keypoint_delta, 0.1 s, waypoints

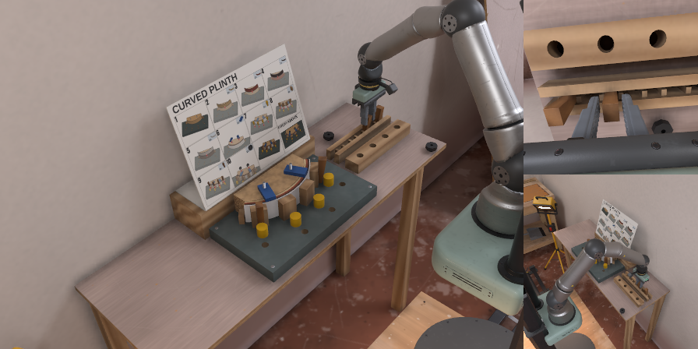R 264 1034 1543, 0 100 0, -71 0 -71, 28. Base. Camera 1958, -5 63 78, 100 7 0

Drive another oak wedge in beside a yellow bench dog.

R500499500480500481519500520 B500501500
